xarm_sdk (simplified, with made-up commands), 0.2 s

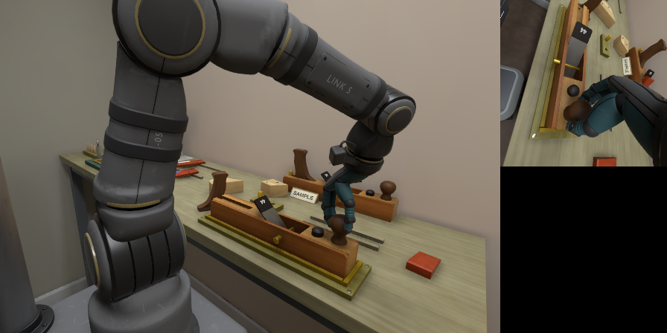R 369 -148 107, -16 -23 -96, 54 80 -28, 34, tips 13 15 104, 18 61 106, 3 62 105. Base. Camera -77 -302 335, 74 62 -27, 65 -76 3
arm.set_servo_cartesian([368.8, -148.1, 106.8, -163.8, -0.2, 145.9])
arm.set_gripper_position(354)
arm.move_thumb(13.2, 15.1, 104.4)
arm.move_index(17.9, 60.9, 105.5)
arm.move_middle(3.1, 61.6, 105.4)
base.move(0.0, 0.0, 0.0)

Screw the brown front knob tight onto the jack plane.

arm.set_servo_cartesian([370.9, -148.5, 107.7, -163.9, -0.2, 107.9])
arm.set_gripper_position(199)
arm.move_thumb(15.1, 32.3, 100.5)
arm.move_index(17.1, 49.8, 102.4)
arm.move_middle(3.5, 54.2, 103.4)
